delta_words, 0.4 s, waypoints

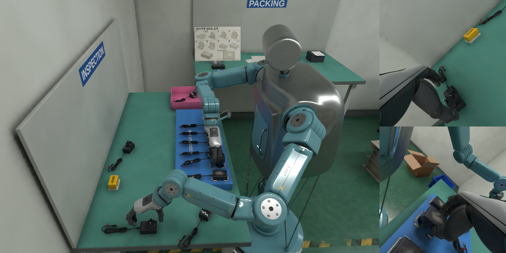R 113 745 845, 2 100 -1, 5 -1 -100, 33, tips 16 23 124, 22 70 125, 4 71 125. L -149 780 548, 0 100 0, 100 0 6, 75, tips 15 -2 124, 21 -91 125, 4 -92 125. Base. Camera 838, 0 57 82, 100 0 0

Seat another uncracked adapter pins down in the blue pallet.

R down 13 tipaway 0 close 14t501528491i499482495m500490497 L down 32 tipaway 0 open 1t500500500i500500500m500500500
